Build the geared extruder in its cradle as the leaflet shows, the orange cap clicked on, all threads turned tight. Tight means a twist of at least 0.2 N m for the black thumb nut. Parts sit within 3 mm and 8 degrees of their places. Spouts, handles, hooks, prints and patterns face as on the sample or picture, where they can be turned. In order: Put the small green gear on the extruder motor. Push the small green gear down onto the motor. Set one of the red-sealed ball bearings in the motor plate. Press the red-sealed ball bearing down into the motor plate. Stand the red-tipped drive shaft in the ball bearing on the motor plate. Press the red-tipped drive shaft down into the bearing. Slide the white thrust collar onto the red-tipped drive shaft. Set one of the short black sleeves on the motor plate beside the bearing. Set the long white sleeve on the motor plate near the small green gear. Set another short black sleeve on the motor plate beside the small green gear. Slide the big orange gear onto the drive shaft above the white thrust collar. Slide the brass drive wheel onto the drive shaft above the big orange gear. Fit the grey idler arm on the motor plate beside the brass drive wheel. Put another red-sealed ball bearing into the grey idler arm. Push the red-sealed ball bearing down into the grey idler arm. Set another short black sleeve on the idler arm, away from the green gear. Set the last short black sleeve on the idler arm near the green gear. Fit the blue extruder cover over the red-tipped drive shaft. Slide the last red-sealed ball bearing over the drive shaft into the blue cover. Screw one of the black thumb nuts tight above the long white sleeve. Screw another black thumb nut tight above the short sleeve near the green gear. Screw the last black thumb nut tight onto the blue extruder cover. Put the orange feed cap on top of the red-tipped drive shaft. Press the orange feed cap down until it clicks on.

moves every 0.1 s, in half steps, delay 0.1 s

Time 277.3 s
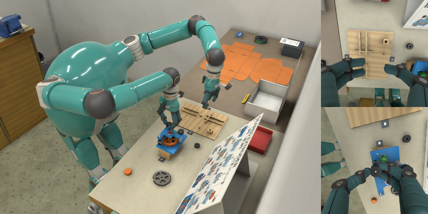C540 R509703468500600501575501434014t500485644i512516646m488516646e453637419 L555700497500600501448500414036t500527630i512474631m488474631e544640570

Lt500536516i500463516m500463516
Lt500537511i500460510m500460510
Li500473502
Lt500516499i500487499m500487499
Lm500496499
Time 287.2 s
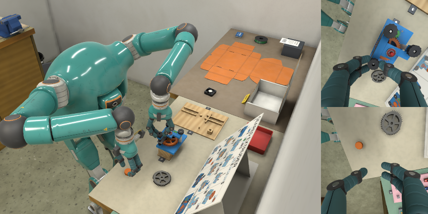C540 R471700408499600500575501433030t500476645i512522646m488523646e398640392 L501703453500600502594501466016t500516645i512484646m488483646e528630520

L500500497500604500500
L500500497500604500500
L500502497499604502500
L500500497499604502500
L498500499500604500500
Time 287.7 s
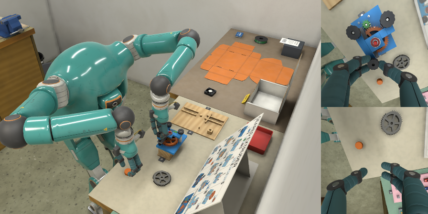C540 R471700408499600500575501433030t500476645i512522646m488523646e398640392 L501703453500600501525501403016t500516645i512484646m488483646e530636520

L498502499500604500500
L498502499500604500500e506514499
L499500502500604500500
L499500502500604500500
L498502499502604501500
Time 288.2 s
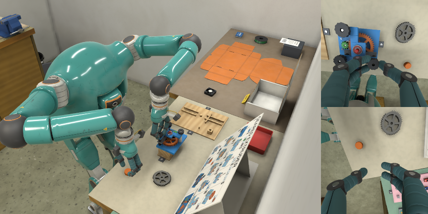C540 R471700408499600500575501433030t500476645i512522646m488523646e398640392 L500703453500600501435501424016t500516645i512484646m488483646e532640519

L500500500502604501500
L499500502499604502500e504510501
L499500502499602502500
R500500500 L500500503500604500500
L500500503500604500500
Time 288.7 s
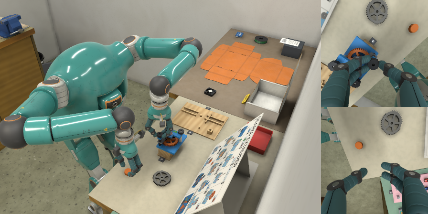C540 R471700408499600500575501433030t500476645i512522646m488523646e398640392 L500703453500600501400500509016t500516645i512484646m488483646e533644518

L500500503500604500500
L500500503502604501500
L502500501502606501500
L502500501499604502500e503512500
L502500501499604502500
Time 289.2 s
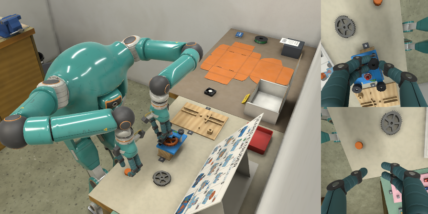C540 R471700408499600500574501433030t500476645i512522646m488523646e398640392 L500703453500600501451499587016t500516645i512484646m488483646e534649518

L502500501500602500500
L502502501502586501500
L500500500502564501500
L500500500500534500500
L500500500500512500500
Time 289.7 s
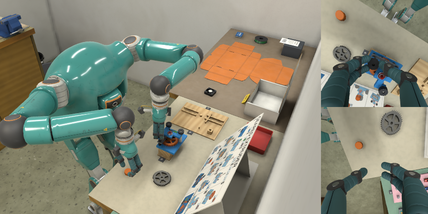C540 R471700408499600500575501433030t500476645i512522646m488523646e398640392 L500703454500600502516498599016t500516645i512484646m488483646e535652518

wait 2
Lt500488495i500510497m500511496
Lt500496499i500503499m500504499
Lt500501500i500499500m500499500
L502500501t500502500i500498500m500498500
Lt500503500i500497500m500497500
Lt500504500i500496500m500496500
Lt500505500i500494500m500495500
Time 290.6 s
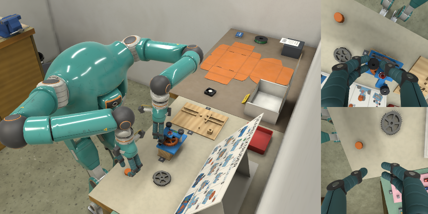C540 R471700408499600500575501433030t500476645i512522646m488523646e398640392 L500703454500600502517498599022t500520646i512481647m488480647e535652518

Lm500497500
Li500498500m500499500
hold
L500500500500496500500
L498500499500476500500e499490502
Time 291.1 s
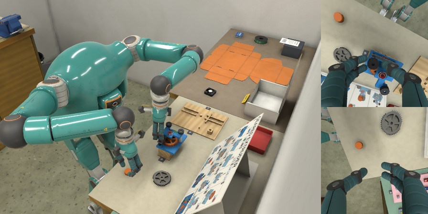C540 R471700408499600500575501433030t500476645i512522646m488523646e398640392 L500703454500600502516498599030t500524646i512477647m488477647e535652518

L498500499500452500500
L498500499498426499500
L498500499498408499500
L498500499500398500500
L498500499500396500500
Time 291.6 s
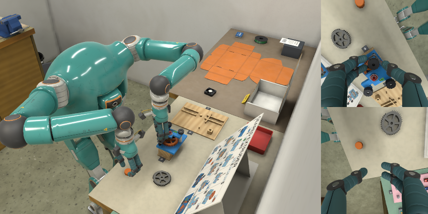C540 R471700408499600500575501433030t500476645i512522646m488523646e398640392 L500703453500600501448499586030t500524646i512477647m488477647e534649518

L498500499501396498500e494478501
L498500499501396498500
L500498497500396500500
L500500497500394500500
L501500498500394500500
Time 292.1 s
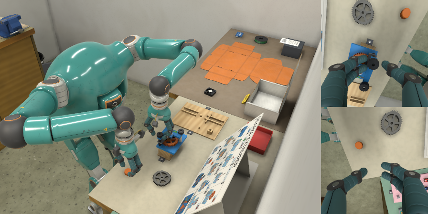C540 R471700408499600500575501433030t500476645i512522646m488523646e398640392 L500703453500600502400500505030t500524646i512477647m488477647e533645518

L501500498498396499500
L501500498500396497500
L501500498501396498500e491478498
L501500498500396500500
L503500500498396499500
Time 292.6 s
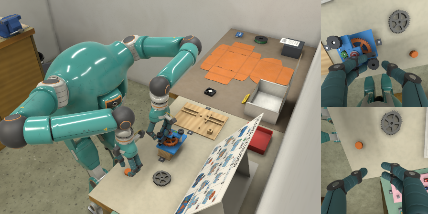C540 R471700408500600500575501433030t500476645i512522646m488523646e398640392 L500703452500600501439501421030t500524646i512477647m488477647e532640519

L502502501500396500500
L503500500500396500500
L503498500501394498500e490476503
L502500501500396500500
L502500501500396500500
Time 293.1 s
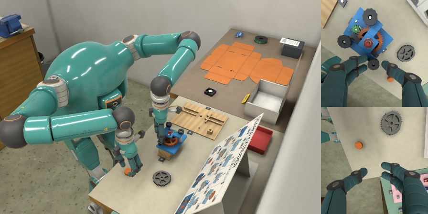C540 R471700408499600500575501433030t500476645i512522646m488523646e398640392 L501703453500600501531501405030t500524646i512477647m488477647e530635520

L500500503501396498500
L500500503501394498500
L500500503498396499500e489474504
L502500501498396499500
L499500502500396500500
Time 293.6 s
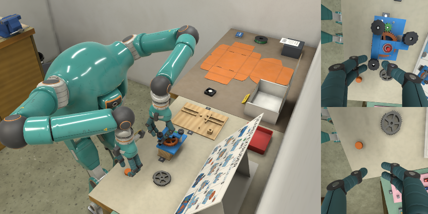C540 R471700408500600500575501433030t500476645i512522646m488523646e398640392 L501703453500600501596500472030t500524646i512477647m488477647e528629520

L499500502500396500500
L499500502501398498500
L499500502501416498500e484476501
L499500502500438500500
L500500500500464500500
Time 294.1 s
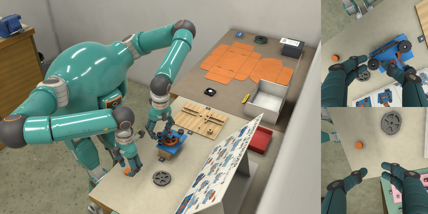C540 R471700408500600500575501433030t500476645i512522646m488523646e398640392 L501703454500600501586499551030t500524646i512477647m488477647e524624520

hold
L500500500500498500500
hold
hold
L500500500500512500500t500495500i500505500m500505500
L500498500499520502500t500488500i500512500m500512500
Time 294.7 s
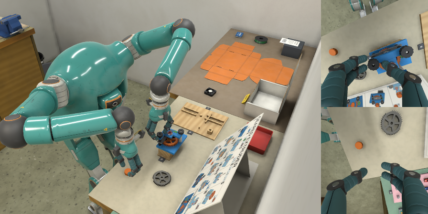C540 R471700408499600500575501433030t500476645i512522646m488523646e398640392 L500703454500600502585499553029t500523646i512478647m488478647e524624520

L500498500499514502500t500495499i500504499m500504499
L500500500500510500500t500497500i500503500m500501500
L501500498500526500500t500494498i500504499m500505498
L501500498500548500500t500487496i500509497m500511497
L501500498500572500500t500482492i500514495m500515495
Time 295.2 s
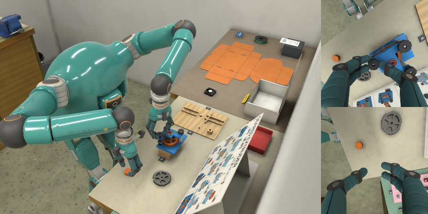C540 R471700408499600500575501433030t500476645i512522646m488523646e398640392 L501703453500600501595500531017t500517646i512484647m488482647e525626521

L500500497500592500500t500481492i500514495m500516495
L500500497500600500500t500482492e511520499
L500498497499604502500
L500500497499604502500t500485493i500510496m500513495
L500500497500602500500t500486495i500509497m500512496
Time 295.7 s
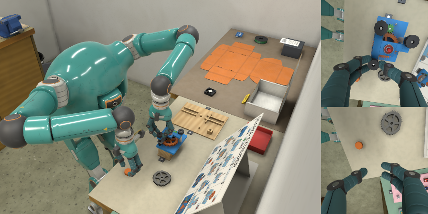C540 R471700408499600500575501433030t500476645i512522646m488523646e398640392 L501703453499600501583501444016t500517646i512485646m488483647e529632520

L498498496500604500500t500487495i500508497m500511496
L497498498500604500500e504514495
L497500498499602502500t500486494i500509496
L497500498499604502500t500485494i500510496m500513495
L497500500500604500500i500511496
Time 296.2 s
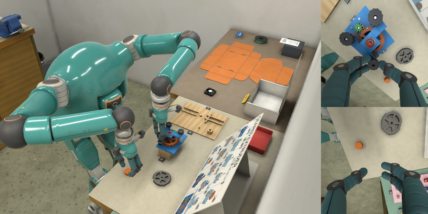C540 R471700408499600500575501433030t500476645i512522646m488523646e398640392 L501703452499600501502501400016t500517646i512485646m488483647e531637519

L497498500498604499500t500483492i500512495m500515494
L497500500500604500500
L497500500500604500500t500483493i500512496e504514498
L497498500500602500500
L499498502499602502500
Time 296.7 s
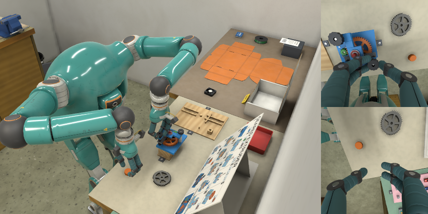C540 R471700408499600500575501433030t500476645i512522646m488523646e398640392 L500703453500600501419501441016t500516645i512485646m488483647e532642519

L499498502499604502500
L499498502500604500500e503510500
L499500502500602500500
L500500503500602500500
L500500503500604500500
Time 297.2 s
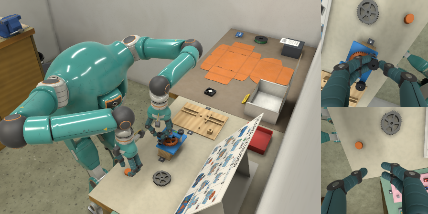C540 R471700408499600500574501433030t500476645i512522646m488523646e398640392 L500703453500600501405500532015t500517646i512485646m488483647e534646519

L502500501500604500500
L502500501500602500500t500486494i500509497m500513496
L502500504500604500500e503506502
L503500502500604500500t500487495i500508497m500511496
L503500502500600500500
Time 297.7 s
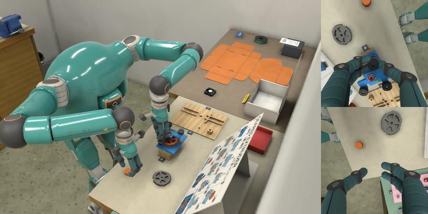C540 R471700408499600500575501433030t500476645i512522646m488523646e398640392 L500703454500600501472499596016t500517646i512485647m488483647e535649519

L502500501502584501500
L502500501502562501500
L501500498500536500500
hold
L500500500
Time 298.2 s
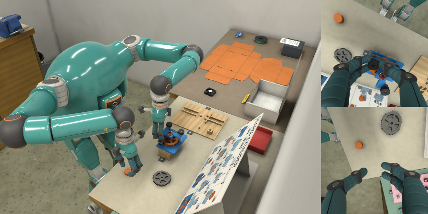C540 R471700408499600500575501433030t500476645i512522646m488523646e398640392 L500703454500600501519499598016t500517646i512485647m488483647e535651518

hold
Lt500490496i500506498m500509497
Lt500497499i500502499m500503499
Lt500501500i500499500m500499500
Lt500502500i500498500m500498500
Lt500503500i500497500m500497500
Lt500504500i500496500m500496500
Lt500505500i500494500m500495500
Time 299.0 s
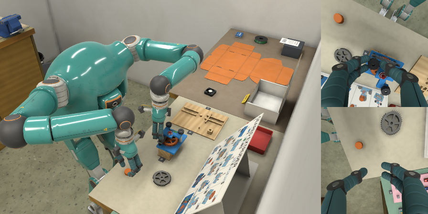C540 R471700408499600500575501433030t500476645i512522646m488523646e398640392 L500703454500600501519499598023t500521646i512481647m488479647e535651518

Lm500497500
Li500497500
hold
L500500500500496500500m500501500
L500500500500476500500
L500500500500450500500
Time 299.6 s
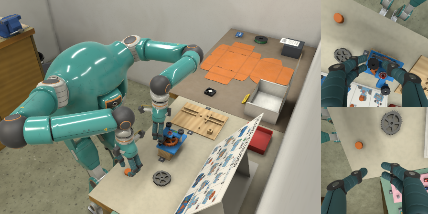C540 R471700408499600500575501433030t500476645i512522646m488523646e398640392 L500703454500600501516499599031t500524646i512477647m488477647e535651518

L498500499500424500500
L498500499500404500500e497486500
L498500499500394500500
L498498499500392500500
L498500499500392500500
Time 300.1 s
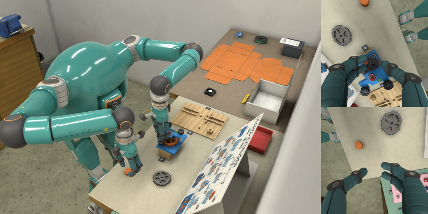C540 R471700408499600500575501433030t500476645i512522646m488523646e398640392 L500703453500600501440499580030t500524646i512477647m488477647e534648519

L500500497500392500500e494478501
L500500497500392500500
L500498497500392500500
L501500498500392500500
L501500498500392500500
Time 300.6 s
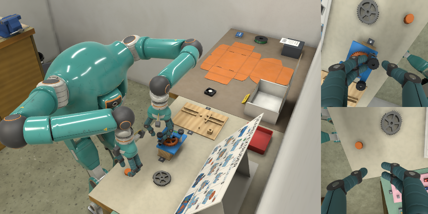C540 R471700408499600500574501433030t500476645i512522646m488523646e398640392 L500703453499600501400500493030t500524646i512477647m488477647e533644519

L501500498500392500500
L501500498501392498500e493480500
L501500498501392498500
L503500500500392500500
L502500501500392500500
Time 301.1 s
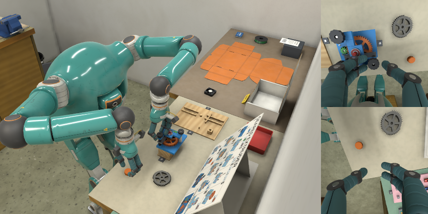C540 R471700408499600500575501433030t500476645i512522646m488523646e398640392 L500703452500600501452501412030t500524646i512477647m488477647e532640519

L502500501500392500500e491474506
L502500501500392500500
L502500501500392500500
L502500501500392500500
L502500501501392498500
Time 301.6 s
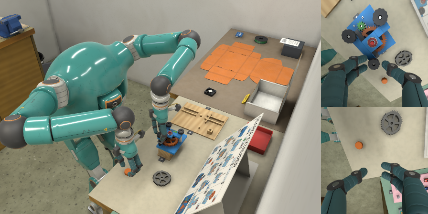C540 R471700408499600500575501433030t500476645i512522646m488523646e398640392 L501703453500600501549501413030t500524646i512477647m488477647e530634520

L500500503500392500500
L499500502500392500500
L500500503500392500500e486472502
L500500503500392500500
L499500502500392500500
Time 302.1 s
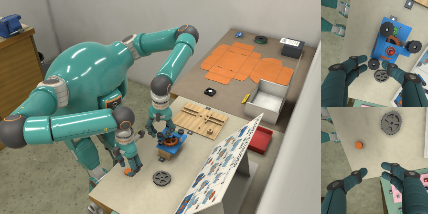C540 R471700408500600500575501433030t500476645i512522646m488523646e398640392 L501703453500600501600500494030t500524646i512477647m488477647e527627521

L499502502500396500500
L499498502500414500500
L499498502500436500500
L499500502502464501500
hold
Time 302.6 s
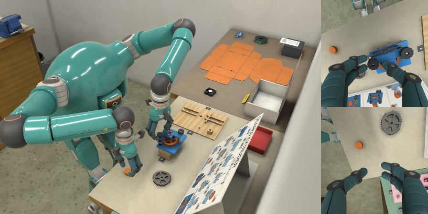C540 R471700408499600500575501433030t500476645i512522646m488523646e398640392 L500703454500600501575500566030t500524646i512477647m488477647e524623521

L500502500500498500500
hold
hold
L500498497t500495500i500505500m500506500
L500498497501500498500t500488500i500512500m500512500
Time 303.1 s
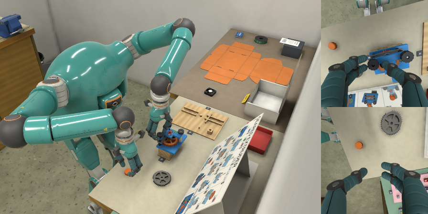C540 R471700408499600500575501433030t500476645i512522646m488523646e398640392 L500703454500600501574500568029t500523646i512477647m488478647e524623521

Lt500494498i500504498m500505498
L501500498500504500500t500497499i500503499m500502499
L501500498500526500500t500496498i500502499m500505498
L501500498500550500500t500489497i500508499m500510498
L501500498500578500500t500483494i500513497m500514496
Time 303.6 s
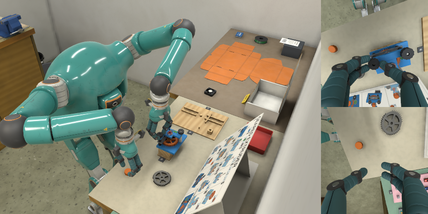C540 R471700408499600500575501433030t500476645i512522646m488523646e398640392 L500703453500600501585499552018t500518645i512484646m488483647e524624520

L501500498500598500500t500480492i500514495m500516494e513520500
L502500497500608500500t500481492
L501500496500610500500t500484494i500511496m500514495
L501500496502610501500t500486495i500510497m500512496
L500500497502610501500t500484494i500511496m500514495
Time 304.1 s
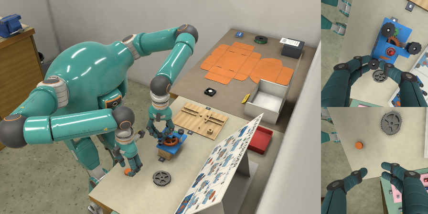C540 R471700408499600500575501433030t500476645i512522646m488523646e398640392 L501703453500600502591500459016t500517646i512485647m488484647e528631520

L500500497499610502500t500482493i500513495m500515495e508518499
Re502498501 L498500496499610502500t500482492i500514494m500516494
L497500498500610500500t500484493i500513494m500515494
L497500498500610500500t500482492i500514494m500516494
L497500498500610500500
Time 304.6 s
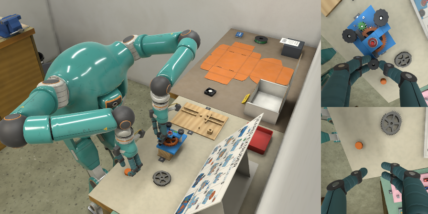C540 R471700408499600500575501433030t500476645i512522646m488523646e398640392 L501703452500600501513501401015t500517646i512485646m488483647e531637519

L497500498500610500500t500484493i500513495m500515494
L496498499500610500500t500482493i500514495m500516494
L497498500500608500500
L497500500502610501500i500514494e502512497
L497500500502610501500t500485494i500512495m500514495
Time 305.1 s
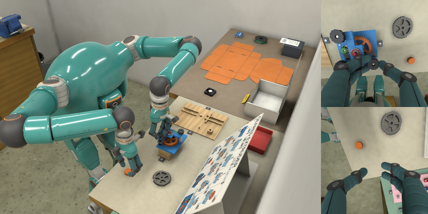C540 R471700408499600500575501433030t500476645i512522646m488523646e398640392 L500703452500600501422501437015t500516646i512485647m488483647e532642518

L499500502499610502500t500488495i500510496m500512496
L499500502499610502500t500487495i500511496m500513496
L499500502500610500500t500485494i500513495m500514495
L499500502500612500500t500487495i500510496m500512496
L500498503500612500500e503510500
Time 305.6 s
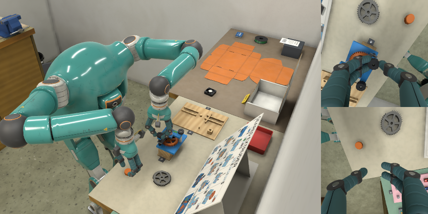C540 R471700408499600500575501433030t500476645i512522646m488523646e398640392 L500703453500600501406500533016t500517646i512485646m488483648e534647518

L502500501500610500500
L502500501500610500500
L502500501502604501500
L502500501500588500500
L502500501500568500500
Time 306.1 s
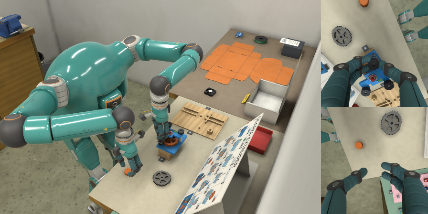C540 R471700408499600500575501433030t500476645i512522646m488523646e398640392 L500703453500600501473499596016t500517646i512485646m488483647e535650518

L502500501500538500500
hold
L500500500500502500500
hold
Lt500490496i500508497m500509497
Lt500497499i500503499m500503499
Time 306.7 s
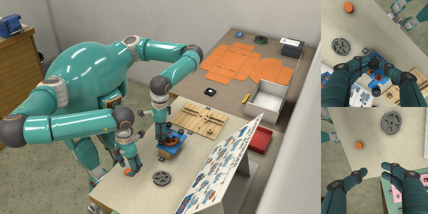C540 R471700408499600500575501433030t500476645i512522646m488523646e398640392 L500703453500600501489499599019t500519646i512484647m488482648e535651518

Lt500501500i500499500m500499500
Lt500502500i500498500m500498500
Lt500503500i500497500m500497500
Lt500504500i500496500m500496500
Lt500505500i500493500m500494500
Li500495500m500496499
Lt500502499i500497500m500498499
Lm500500499
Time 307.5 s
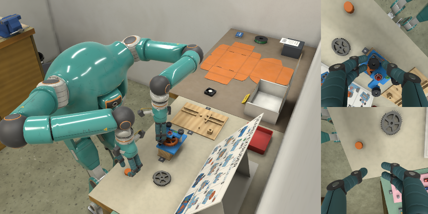C540 R471700408499600500575501433030t500476645i512522646m488523646e398640392 L500703453500600501489499599031t500524646i512477647m488477647e535651518

L500500500500496500500
L500500500500474500500e499490502
L500500500500450500500
L498498499500422500500
L498500499500400500500
L500500497500392500500
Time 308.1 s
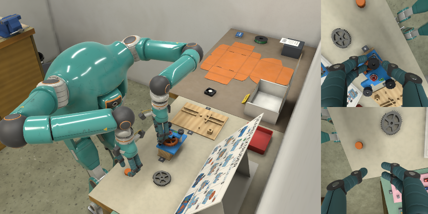C540 R471700408499600500575501433030t500476645i512522646m488523646e398640392 L500703453500600501447499585031t500525645i512477647m488477647e534649518

L500500497500390500500e494482498
L500500497500390500500
L500498497500392500500
L501500498500392500500
L501500498501390498500
